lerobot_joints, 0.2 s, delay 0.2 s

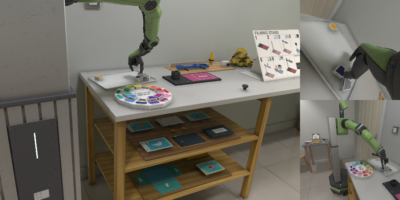R joints -51 89 69 27 62, 350 -622 62, 10 -20 -98, 91 42 1, 28, tips 15 17 124, 15 76 125, 7 44 74, -10 40 66. Torso joints 716. Base. Camera -940 90 488, 78 -49 -38, -51 -86 6
{"j1.pos": -51.2, "j2.pos": 89.3, "j3.pos": 68.5, "j4.pos": 26.9, "j5.pos": 62.4, "grip.pos": 29, "thumb_x.pos": 14.8, "thumb_y.pos": 17.1, "thumb_z.pos": 124.2, "index_x.pos": 15.0, "index_y.pos": 76.0, "index_z.pos": 125.2, "middle_x.pos": 6.5, "middle_y.pos": 43.8, "middle_z.pos": 74.4, "ring_x.pos": -10.0, "ring_y.pos": 40.3, "ring_z.pos": 66.1, "t1.pos": 716.3, "forward.pos": 0.0, "left.pos": 0.0, "turn_left.pos": 0.0}

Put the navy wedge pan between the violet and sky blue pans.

{"j1.pos": -52.3, "j2.pos": 88.6, "j3.pos": 66.3, "j4.pos": 31.7, "j5.pos": 60.5, "grip.pos": 29, "thumb_x.pos": 15.0, "thumb_y.pos": 17.7, "thumb_z.pos": 124.2, "index_x.pos": 15.0, "index_y.pos": 75.5, "index_z.pos": 125.1, "middle_x.pos": 6.6, "middle_y.pos": 43.8, "middle_z.pos": 73.7, "ring_x.pos": -10.0, "ring_y.pos": 40.0, "ring_z.pos": 65.6, "t1.pos": 715.6, "forward.pos": 0.0, "left.pos": 0.0, "turn_left.pos": 0.0}
